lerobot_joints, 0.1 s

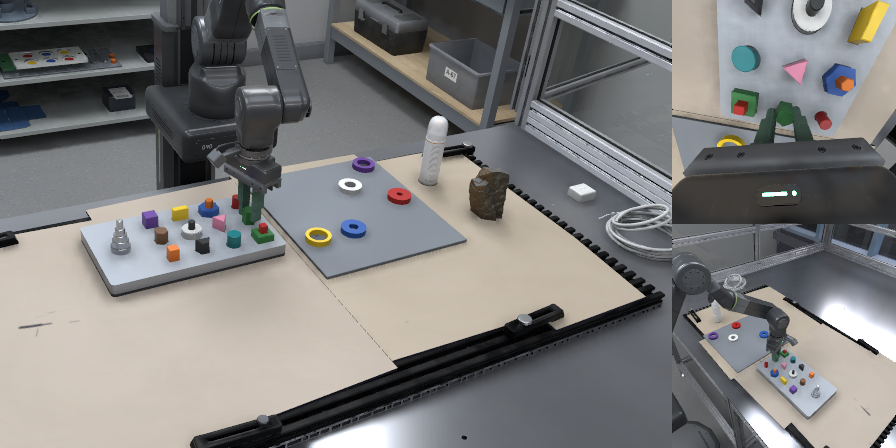R joints 10 49 72 0 59 62, 614 -163 885, 0 0 -100, -95 -32 1, 23. Torso joints 435. Base. Camera 1816 -758 1732, -70 47 -54, 49 86 10
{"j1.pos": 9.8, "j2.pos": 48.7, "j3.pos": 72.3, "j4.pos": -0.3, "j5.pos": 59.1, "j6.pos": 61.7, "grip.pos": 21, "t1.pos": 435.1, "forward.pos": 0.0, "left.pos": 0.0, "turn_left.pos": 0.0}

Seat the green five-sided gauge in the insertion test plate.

{"j1.pos": 9.6, "j2.pos": 49.1, "j3.pos": 72.8, "j4.pos": -0.8, "j5.pos": 58.2, "j6.pos": 62.2, "grip.pos": 1, "t1.pos": 435.2, "forward.pos": 0.0, "left.pos": -0.1, "turn_left.pos": 0.0}
